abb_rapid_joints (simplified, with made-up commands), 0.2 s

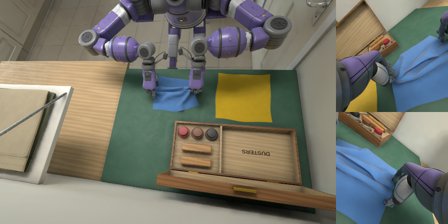R joints 123 47 -91 134 -132 89 -91, 482 -105 15, 0 0 -100, 100 -4 0, 40, tips 15 9 124, 15 84 125, 6 43 74, -10 41 66. L joints 128 48 -89 132 55 -86 84, 489 100 48, 0 0 -100, -100 4 0, 0, tips 9 -42 122, 21 -48 124, 6 -45 62, -10 -43 56. Torso joints 246. Base. Camera 890 152 838, -33 -20 -92, -11 98 -17
T_ROB_R: MoveAbsJ [122.7,47.3,-90.6,133.8,-131.9,88.6,-90.7], v10, fine, tool0;
T_ROB_R: g_MoveTo 40.1;
T_ROB_R: Set_thumb [14.7,8.8,124.4];
T_ROB_R: Set_index [15.1,84.5,125.4];
T_ROB_R: Set_middle [6.3,43.4,74.2];
T_ROB_R: Set_ring [-10.1,40.5,65.6];
T_ROB_L: MoveAbsJ [128.0,47.5,-89.0,132.3,54.7,-86.2,83.6], v10, fine, tool0;
T_ROB_L: g_MoveTo 0.0;
T_ROB_L: Set_thumb [8.5,-42.2,121.7];
T_ROB_L: Set_index [21.2,-47.5,124.3];
T_ROB_L: Set_middle [6.4,-44.8,62.4];
T_ROB_L: Set_ring [-9.8,-42.6,55.8];
Set_torso [246.4];
Set_base [0.0,0.0,0.0];

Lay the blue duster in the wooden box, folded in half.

T_ROB_R: MoveAbsJ [122.3,47.3,-90.9,133.6,-132.6,88.2,-90.7], v10, fine, tool0;
T_ROB_R: g_MoveTo 33.0;
T_ROB_R: Set_thumb [15.5,13.5,124.2];
T_ROB_R: Set_index [15.0,79.3,125.3];
T_ROB_R: Set_middle [6.3,43.5,74.3];
T_ROB_R: Set_ring [-10.2,40.5,65.7];
T_ROB_L: MoveAbsJ [128.0,47.5,-89.0,132.2,54.7,-86.1,83.5], v10, fine, tool0;
T_ROB_L: Set_thumb [17.1,-52.5,118.2];
T_ROB_L: Set_index [19.4,-35.2,117.7];
T_ROB_L: Set_middle [6.3,-44.6,63.1];
T_ROB_L: Set_ring [-9.8,-42.1,55.8];
Set_base [-0.1,0.0,0.0];
